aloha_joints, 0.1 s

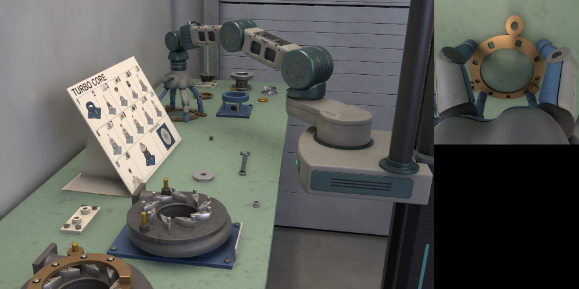R joints 49 -16 69 38 0 73 25, 627 -418 16, 0 0 -100, 53 -85 0, 150, tips 0 -83 157, 84 0 158, 0 85 158, -85 0 158. Torso joints 573. Base. Camera 160 1299 555, 17 -92 -35, -98 -19 1
[0.848, -0.276, 1.201, 0.662, -0.002, 1.275, 0.443, 0.93, 0.000, -0.083, 0.157, 0.084, 0.000, 0.158, 0.000, 0.085, 0.158, -0.085, 0.000, 0.158, 0.573, 0.000, 0.000, 0.000]

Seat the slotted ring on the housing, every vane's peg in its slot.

[0.847, -0.274, 1.186, 0.663, -0.005, 1.290, 0.445, 0.84, 0.000, -0.070, 0.160, 0.067, 0.000, 0.161, 0.000, 0.066, 0.161, -0.066, 0.000, 0.161, 0.573, 0.000, 0.000, 0.000]
